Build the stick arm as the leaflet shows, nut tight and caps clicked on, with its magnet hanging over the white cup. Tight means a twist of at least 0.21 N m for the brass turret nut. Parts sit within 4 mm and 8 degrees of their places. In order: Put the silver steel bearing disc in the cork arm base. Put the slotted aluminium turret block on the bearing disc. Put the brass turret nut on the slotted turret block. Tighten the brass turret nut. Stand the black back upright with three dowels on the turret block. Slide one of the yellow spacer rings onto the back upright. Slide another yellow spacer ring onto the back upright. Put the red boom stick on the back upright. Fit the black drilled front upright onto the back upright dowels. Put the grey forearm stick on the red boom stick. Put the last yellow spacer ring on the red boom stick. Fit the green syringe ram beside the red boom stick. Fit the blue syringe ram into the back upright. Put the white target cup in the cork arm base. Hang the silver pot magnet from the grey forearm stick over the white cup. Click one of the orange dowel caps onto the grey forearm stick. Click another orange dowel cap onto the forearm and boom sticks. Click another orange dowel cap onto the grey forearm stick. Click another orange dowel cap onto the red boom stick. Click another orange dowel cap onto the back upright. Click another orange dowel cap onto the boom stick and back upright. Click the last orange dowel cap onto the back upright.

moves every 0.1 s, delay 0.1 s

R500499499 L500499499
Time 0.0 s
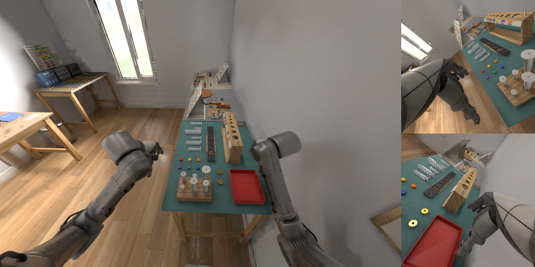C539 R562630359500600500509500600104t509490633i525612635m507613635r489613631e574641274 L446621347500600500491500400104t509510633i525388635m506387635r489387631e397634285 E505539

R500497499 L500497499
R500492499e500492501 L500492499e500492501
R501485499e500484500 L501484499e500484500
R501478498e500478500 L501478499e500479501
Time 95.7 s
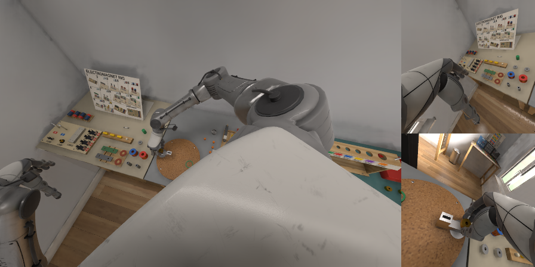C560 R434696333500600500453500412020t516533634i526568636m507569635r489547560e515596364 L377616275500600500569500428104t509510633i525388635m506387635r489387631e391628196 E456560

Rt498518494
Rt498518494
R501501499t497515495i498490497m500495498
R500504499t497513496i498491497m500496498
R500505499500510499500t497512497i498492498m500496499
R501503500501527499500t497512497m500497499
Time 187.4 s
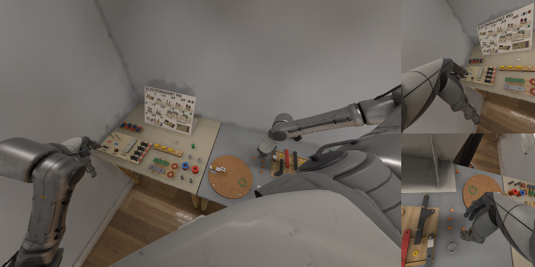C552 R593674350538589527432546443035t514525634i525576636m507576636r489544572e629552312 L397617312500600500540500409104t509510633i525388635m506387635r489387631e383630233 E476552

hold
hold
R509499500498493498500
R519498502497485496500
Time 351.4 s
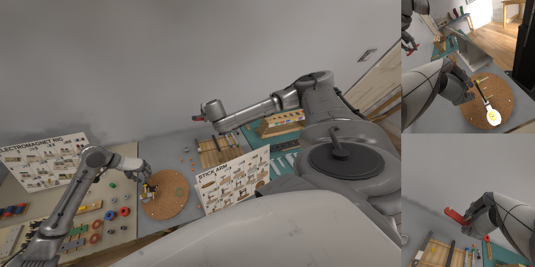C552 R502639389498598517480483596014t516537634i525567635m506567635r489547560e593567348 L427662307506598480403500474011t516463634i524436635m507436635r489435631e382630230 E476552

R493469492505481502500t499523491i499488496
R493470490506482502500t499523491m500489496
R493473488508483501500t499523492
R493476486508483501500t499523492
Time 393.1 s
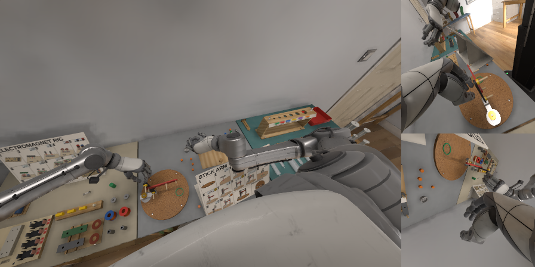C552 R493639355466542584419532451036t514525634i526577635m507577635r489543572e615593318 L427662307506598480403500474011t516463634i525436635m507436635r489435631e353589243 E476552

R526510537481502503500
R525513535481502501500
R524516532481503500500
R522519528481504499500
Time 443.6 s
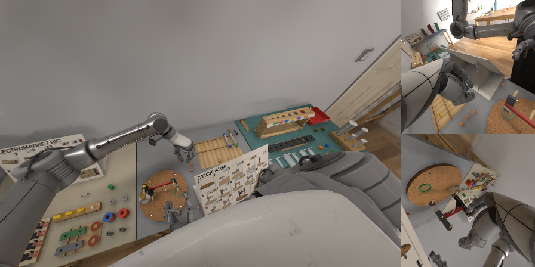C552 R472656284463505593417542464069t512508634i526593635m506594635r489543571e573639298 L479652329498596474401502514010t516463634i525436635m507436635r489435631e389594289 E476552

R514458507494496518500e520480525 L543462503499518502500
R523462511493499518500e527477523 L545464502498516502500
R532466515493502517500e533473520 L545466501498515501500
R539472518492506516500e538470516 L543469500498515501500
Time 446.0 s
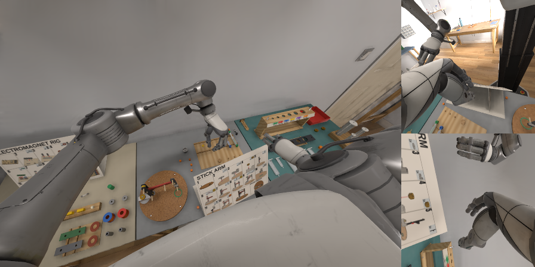C552 R584631338525569568426468559069t512508634i526593635m506594635r489543571e632529299 L509627331484595473415500553010t516463634i525436635m507436635r489435631e427576310 E476552

R530495516486512507500
R523494514486510507500
R517492511485509507500
R508490507485508508500e495474479
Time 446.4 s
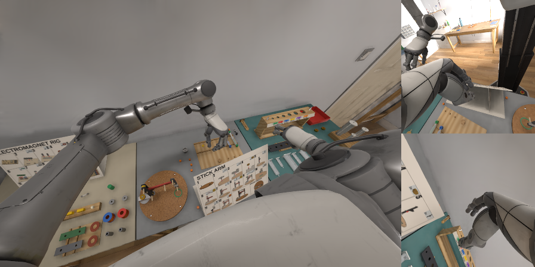C552 R594629344526585547440476576069t512508634i526593635m506594635r489543571e629513291 L508627331484595473415500553010t516463634i525436635m507436635r489435631e427576310 E476552

R500490504485507509500
R495490502484506509500
R492490500484505510500
R491490500485506510500
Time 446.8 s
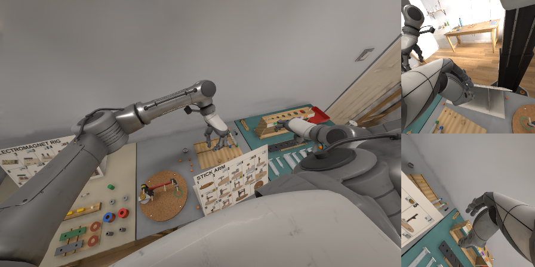C552 R594627345518595526449486585069t512508634i526593635m506594635r489543571e627507285 L509627331484595473415500553010t516463634i525436635m507436635r489435631e427577310 E476552

R492491500485507510500
R493492500486508510500e506505484
R495493500488508510500
R496496499493505507500
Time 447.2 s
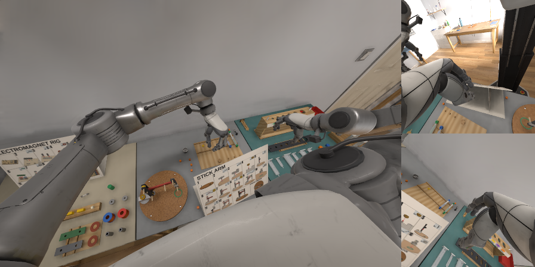C552 R590624345505600504460498592069t512508634i526593635m506594635r489543571e628504278 L509627331484595473415501553010t516463634i525436635m507436635r489435631e427576310 E476552

hold
hold
hold
hold
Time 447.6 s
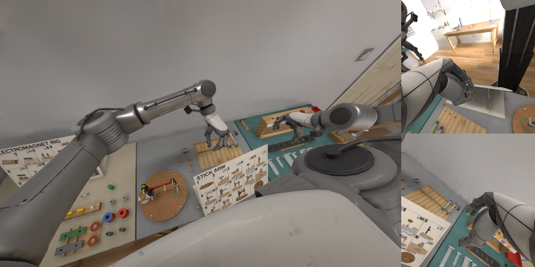C552 R589623345500600500463500593069t512508634i526593635m506594635r489543571e629507275 L508627331484595473415500553010t516463634i525436635m507436635r489435631e426576310 E476552

hold
R498499498 L499499498
R497499498
L498499498
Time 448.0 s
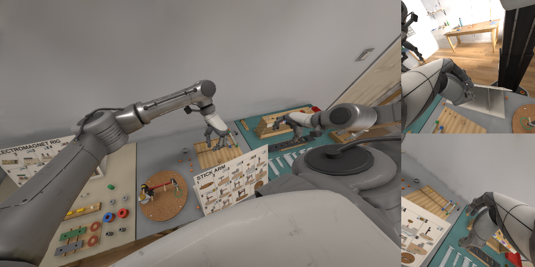C552 R589623345500600500463500593069t512508634i526593635m506594635r489543571e629507275 L508627331484595473415500553010t516463634i525436635m507436635r489435631e426576310 E476552

hold
hold
hold
B500499502
B499497510
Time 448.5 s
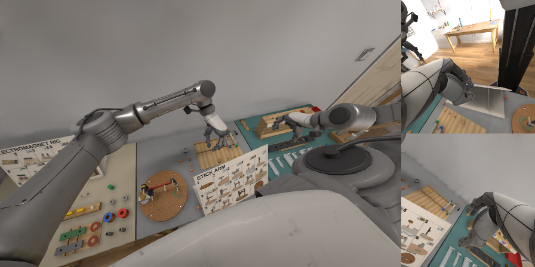C552 R589623344501600500463500593069t512508634i526593635m506594635r489543571e629506276 L508627331484595473415500553010t516463634i525436635m507436635r489435631e426576310 E476552

B498494521
B497491532
B497487542
B496484551
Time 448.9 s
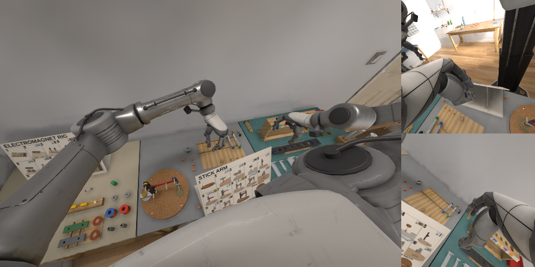C552 R589623345501600500463500593069t512508634i526593635m506594635r489543571e629507279 L508627331484595473415500553010t516463634i525436635m507436635r489435631e426576309 E476552

L500499499 B495482559
B494480567
B494478573
B494477577
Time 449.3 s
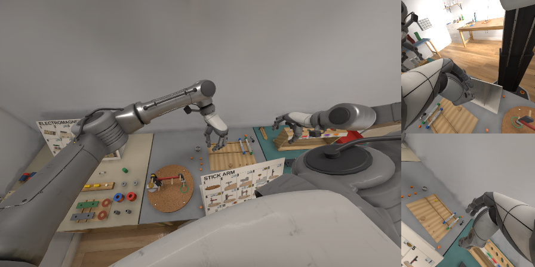C552 R589623345500600500463500593069t512508634i526593635m506594635r489543571e629506276 L508627331484595473415500553010t516463634i525436635m507436635r489435631e426576310 E476552

B494476580
B494476580
B494476580
B495477577
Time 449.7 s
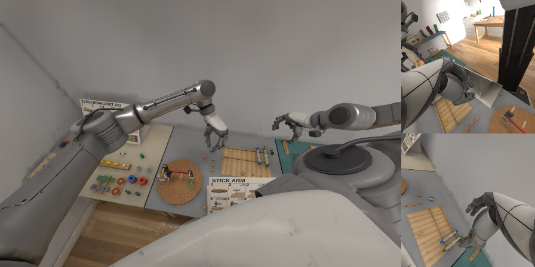C552 R589623345501600500463500593069t512508634i526593635m506594635r489543571e629506276 L508627331484595473415500553010t516463634i525436635m507436635r489435631e426576310 E476552

B495478574
B495480568
B495481561
B495484553
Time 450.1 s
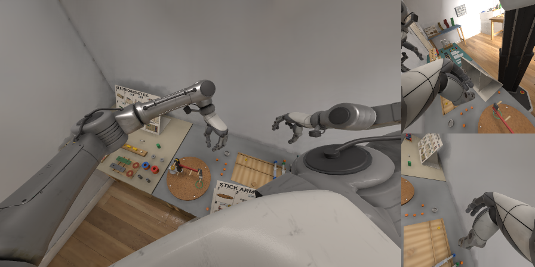C552 R589623344501600500463500593069t512508634i526593635m506594635r489543571e629506276 L508627331484595473415500553010t516463634i525436635m507436635r489435631e426576310 E476552

B496487544
B497490534
B498493523
B499497512
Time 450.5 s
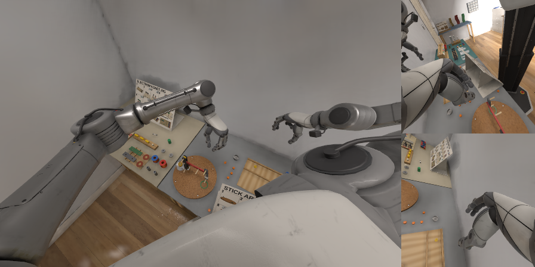C552 R589623344501600500463500593069t512508634i526593635m506594635r489543571e629506277 L508627331484595473415500553010t516463634i525436635m507436635r489435631e426576309 E476552

hold
hold
hold
hold
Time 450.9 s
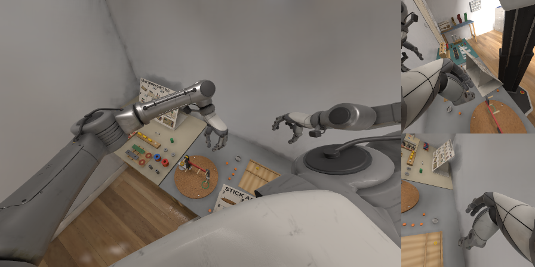C552 R589623344501600500463500593069t512508634i526593635m506594635r489543571e629506276 L508627331484595473415501553010t516463634i525436635m507436635r489435631e426576310 E476552

hold
R499502499 L499502499
R499508498e501511502 L499508498e503509500
R499516498e501519502 L499516498e503517500
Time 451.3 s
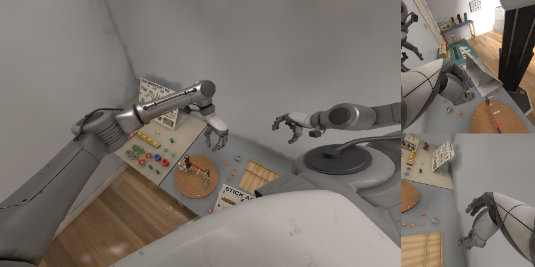C552 R589624345501600500463500593069t512508634i526593635m506594635r489543571e629507276 L508628331484595473415500553010t516463634i525436635m507436635r489435631e426577310 E476552

R498523499e501524505 L500523498e504522500
R499523499e501524506 L500524499e504522500
R499521498e501523503 L499522499e503521500
R499518498e500521501 L499518498e502519500
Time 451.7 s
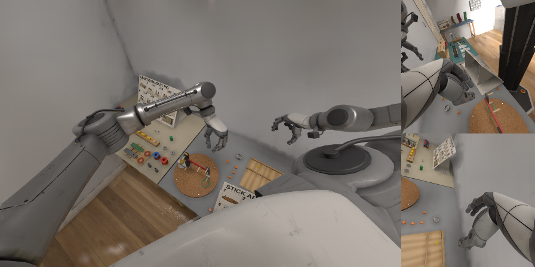C552 R589625345501600500463500593069t512508634i526593635m506594635r489543571e629508278 L508629331484595473415500553010t516463634i525436635m507436635r489435631e427579310 E476552

R499518498e500521501 L499517497e502520501
R499515498e500521497 L499515498e502519501
R498508499e501516495 L499508499e503512501
Re501507498
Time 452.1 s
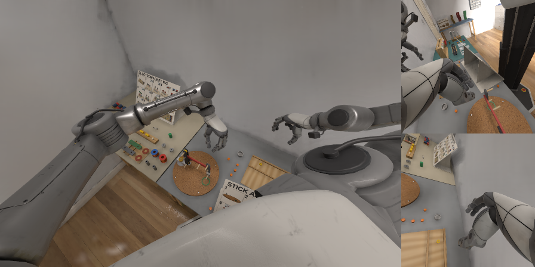C552 R589624344501600500463500593069t512508634i526593635m506594635r489543571e629506277 L508628331484595473415500553010t516463634i525436635m507436635r489435631e426577310 E476552

L500499498
R500499498
hold
hold
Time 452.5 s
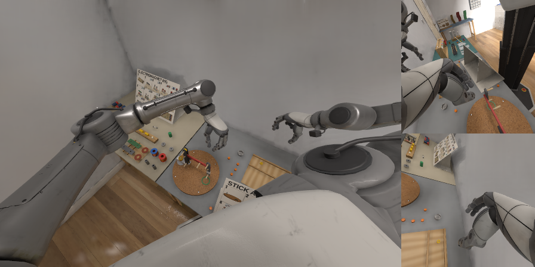C552 R589623344501600500463500593069t512508634i526593635m506594635r489543571e629506276 L508627331484595473415500553010t516463634i525436635m507436635r489435631e426576310 E476552

Rt500499500i499502500m500498499
Rt499495500i497507501m499482493
Rt498488500i494514500m499464476
Rt497484499i493515499m500459460
Rt498487499i494511498m501473458
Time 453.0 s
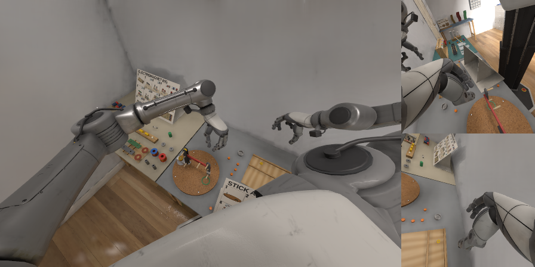C552 R589623345501600500463500593069t511503634i523601636m505574627r489543571e629506276 L508627331484595473415500553010t516463634i525436635m507436635r489435631e426576310 E476552

hold
Rm501497488
Rm500499494
Rm500500495
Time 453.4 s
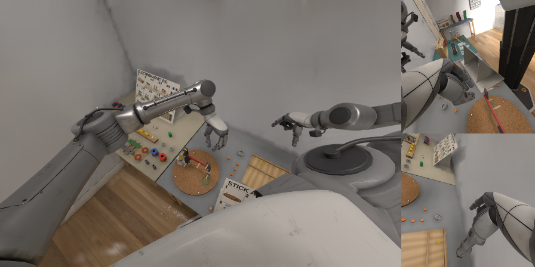C552 R589623345501600500463500593073t509490633i517612634m507547584r489543571e629506276 L508627331484595473415500553010t516463634i525436635m507436635r489435631e426576310 E476552

hold
hold
hold
R499501498t500502501i499498501
R499513498t501506501i500491502
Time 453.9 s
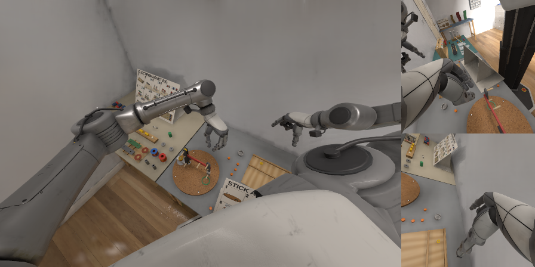C552 R589623344501600500463500593074t509490633i517612634m506547580r489543571e629506276 L508627331484595473415500553010t516463634i525436635m507436635r489435631e426576310 E476552

R499528498t502509501i500488501
R500539498t502510500i500487500
R500545498t501507500i500490499
R500547497i500491496
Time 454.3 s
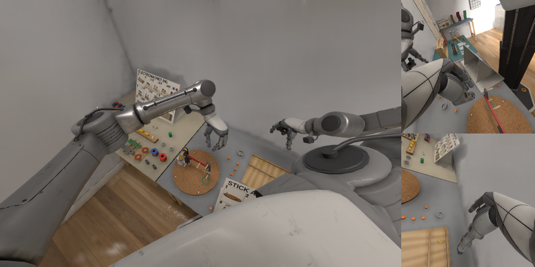C552 R589634344500600500463500593059t510498635i516600636m506547580r489543571e630512285 L508627331484595473415500553010t516463634i525436635m507436635r489435631e427576310 E476552

R501547497t501502498i500490492
R501546497t501506500i500490490
R500547496t502509496i500490492
R500547497500501500500t502510493i500491496
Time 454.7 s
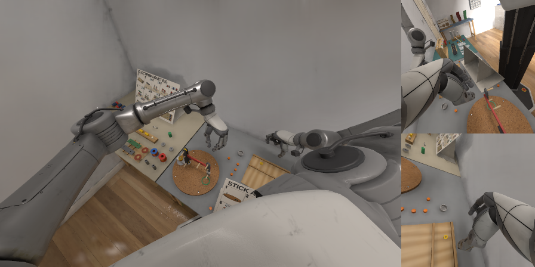C552 R589655344500600500463500593046t511504634i516586628m506547580r489543571e631527300 L508627331484595473415500553010t516463634i525436635m507436635r489435631e426576310 E476552

R501547497t503510490i501490499
R500546498t502510492i501490500e492543525
R500545498t502510495i501495500e490543523
R499537499t502509498i501495500e490535518
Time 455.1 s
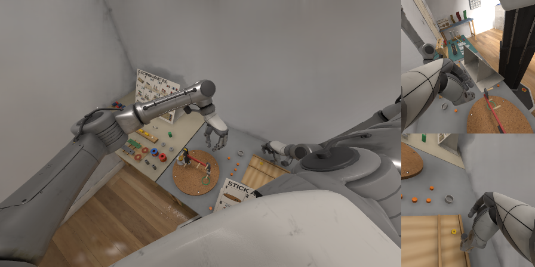C552 R590676343499600500464500593027t514517624i517574624m506547580r489543571e629545311 L508627331484595473415500553010t516463634i525436635m507436635r489435631e426576310 E476552

R500528498t501507499
R500515499t501505500
hold
R499499498t501504500
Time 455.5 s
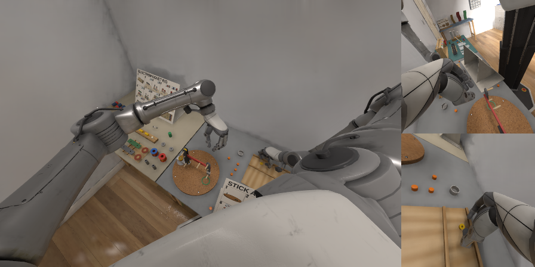C552 R590688343500600500464500593015t516527622i518569624m506547580r489543571e626557316 L508627331484595473415500553010t516463634i525436635m507436635r489435631e426576310 E476552

Rt500501500
Rt500504499i500495498m500500499r500500499
Rt500501500i499500500m500500501r499500500
Ri500499500m500500501r499500500
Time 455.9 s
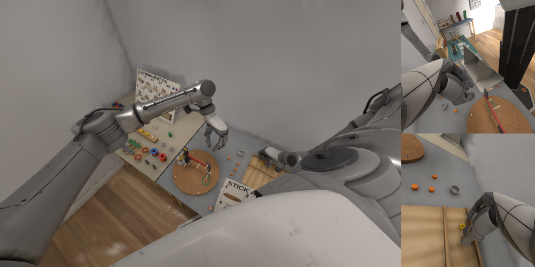C552 R590688343500600500464500593012t516530622i518568624m506547580r489543571e626557317 L508627331484595473415500553010t516463634i525436635m507436635r489435631e426576310 E476552

Rt500501500i500502500m500500501r500500501
Ri500501500
hold
R500499500t500501500
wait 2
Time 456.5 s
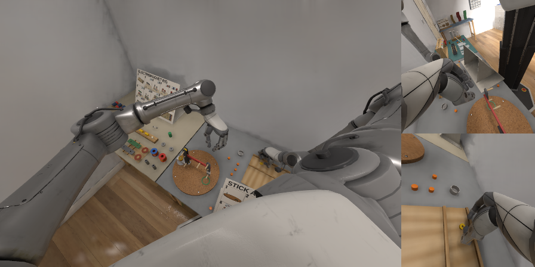C552 R590689343500600500464500593010t517532622i518569624m507547580r489543572e626557317 L508627331484595473415500553010t516463634i525436635m507436635r489435631e426576310 E476552

hold
R500505498
R501512498
R501512498
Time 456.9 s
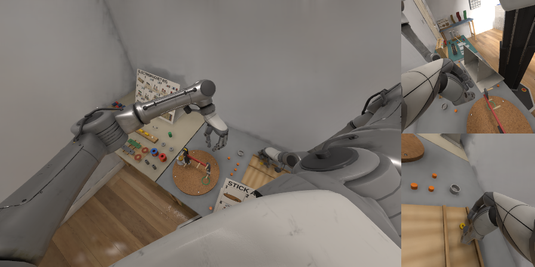C552 R590691343500600500464500593010t517532622i518569624m507547580r489543572e625559317 L508627331484595473415500553010t516463634i525436635m507436635r489435631e426576310 E476552

R500509499
R499507499
R499506498
R500503498
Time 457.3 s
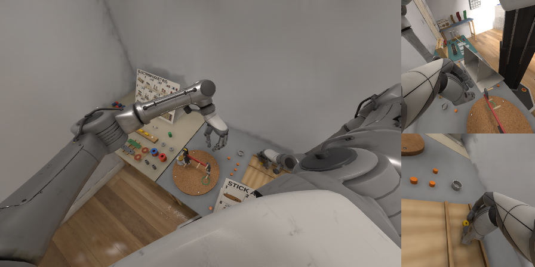C552 R590695343500600500464500593010t517532622i518569624m507547580r489543572e625563318 L508627331484595473415500553010t516463634i525436635m507436635r489435631e426576310 E476552

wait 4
R499499499
hold
hold
Rt500501500i500499500
Rt501504500i500496500
hold
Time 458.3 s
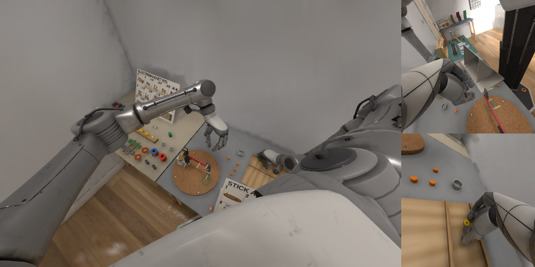C552 R590695343500600500464500593008t517533622i518568623m507547580r489543572e625563318 L508627331484595473415500553010t516463634i525436635m507436635r489435631e426576310 E476552

Rt500504500i500496500
Rt501504500i501495500
Rt501504500
Rt500501500i500499500
R499500498t500503499i500497498m500500499r500500498
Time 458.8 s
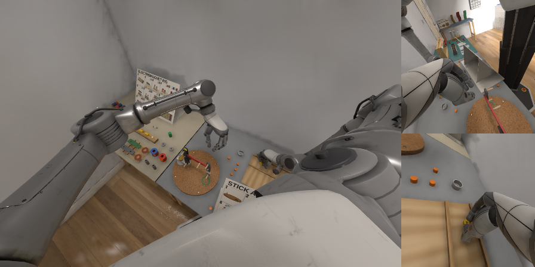C552 R590695343500600500464500593002t517537622i519564624m507547580r489543572e625563318 L508627331484595473415500553010t516463634i525436635m507436635r489435631e426576310 E476552

Rt500504498i500496497m500500497r500500497
Rt501505498i501495498m500500496r500500497
Rr500500497
R499498499t500505499m500500497r500500497
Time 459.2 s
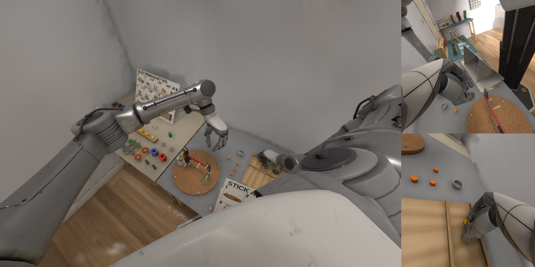C552 R590695343500600500464500593002t518538622i519564623m507547577r489543569e625563318 L508627331484595473415500553010t516463634i525436635m507436635r489435631e426576310 E476552

R499494499m500500497r500500497
R500489499501501500500t500504499m500500497r500500497
R501488501501507500500i500497499m500500497r500501497
R502490503500515500500t500503499m500500497
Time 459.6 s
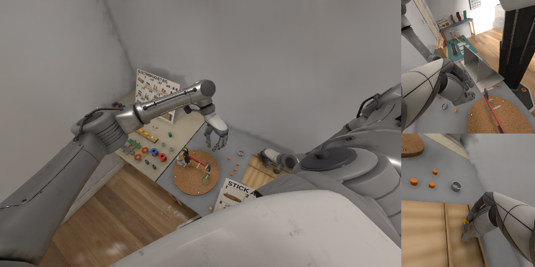C552 R590692343500600500466500594000t518538622i519563623m507547573r489543565e625561317 L508627331484595473415500553010t516463634i525436635m507436635r489435631e426576310 E476552

R503494505500524500500m500501498
R504497507501531500500r500501499
R505499508501535500500
R506499508500537499500t500503499
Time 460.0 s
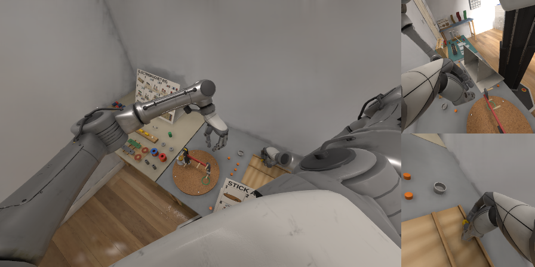C552 R592691347499600500510500600001t518539622i519563623m507548571r489545563e626562316 L508627331484595473415500553010t516463634i525436635m507436635r489435631e426576310 E476552

R506499507500533499500
R504500505501527499500t500503499
R502502502501516499500
R501504500
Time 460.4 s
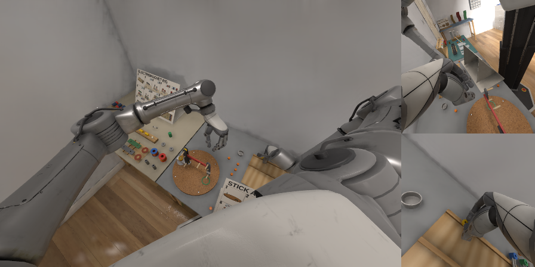C552 R595691349499600500547500588000t518539622i519563623m507548571r489545563e624565318 L508627331484595473415500553010t516463634i525436635m507436635r489435631e426576310 E476552

R500504499m500500501r500500501
R499503499t500502499i500498499
R499501499m500500502r500500502
Rt500502500
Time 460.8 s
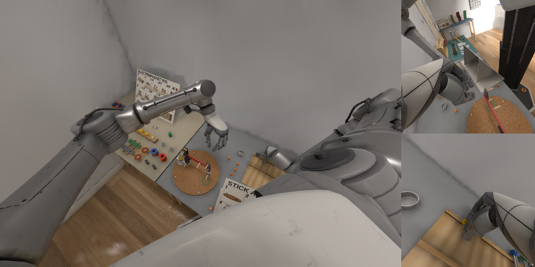C552 R595693349500600500547500588000t518539622i519563623m507547572r489545564e624566318 L508627331484595473415500553010t516463634i525436635m507436635r489435631e426576310 E476552

hold
hold
hold
Rt500503499i500497500
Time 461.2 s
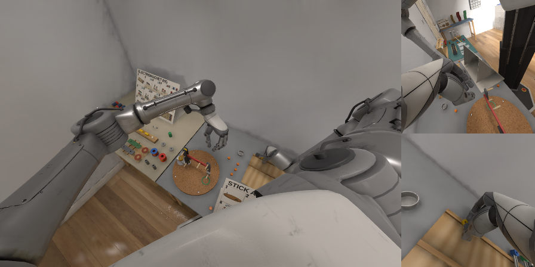C552 R595693349500600500547500588000t518539622i519563623m507547573r489545565e624567318 L508627331484595473415500553010t516463634i525436635m507436635r489435631e426576310 E476552

R499499499r500500499
Rm500500499
hold
Rt500501500i500499500m500500499
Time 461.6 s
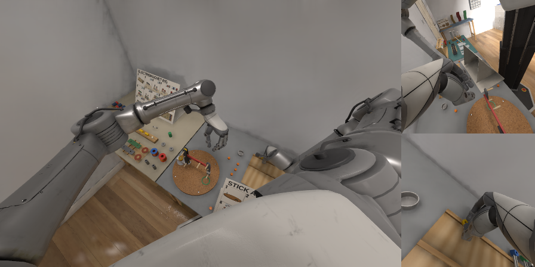C552 R595692349500600500547500588000t518539622i519563624m507547572r489545564e624566318 L508627331484595473415500553010t516463634i525436635m507436635r489435631e426576310 E476552

Rt500499500i500500499m500500501r500500501
Ri500501499
Rt500498500i500502500
R500499499
Rt499496500i499504500
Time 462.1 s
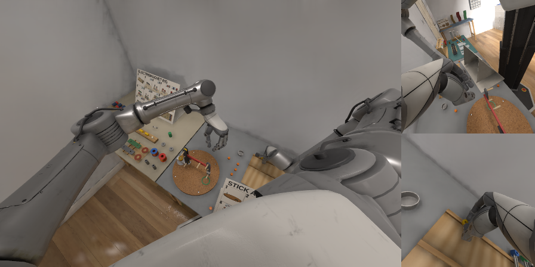C552 R595693349500600500547500588002t518538622i519564623m507547573r489545565e624567318 L508627331484595473415500553010t516463634i525436635m507436635r489435631e426576310 E476552

Rt499493500i499507500m500500502r500499502
Rt499492500i499508500m500499504r500499504
Rt499494500m500500506r500499505
Rr500499504
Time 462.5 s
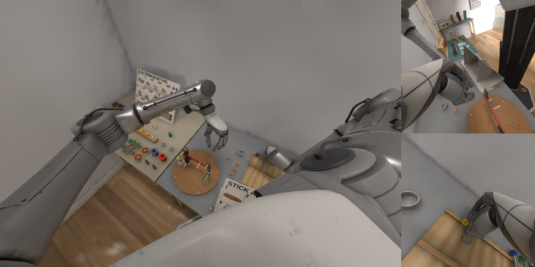C552 R595693349500600500547500588013t516530622i518572623m507547576r489544568e624566318 L508627331484595473415500553010t516463634i525436635m507436635r489435631e426576310 E476552

Rm500500503
R500498499
R499492499m500500501r500500501
R499485499
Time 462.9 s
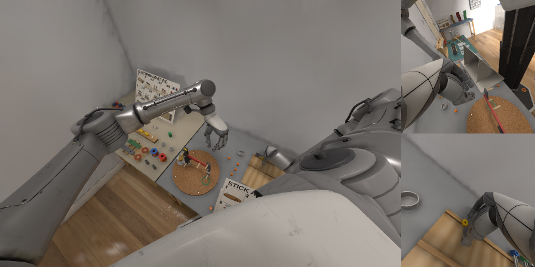C552 R595692349500600500547500588015t516529622i518573624m507547579r489543571e624566318 L508627331484595473415500553010t516463634i525436635m507436635r489435631e426576310 E476552

R499477498
R500473498e504478497
R500481499e502484499
R499493499e500494501
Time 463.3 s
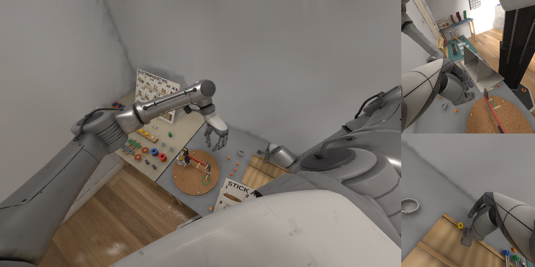C552 R595683349500600500547500588016t516528622i518573624m507547580r489543571e626558317 L508627331484595473415500553010t516463634i525436635m507436635r489435631e426577310 E476552

hold
hold
hold
hold
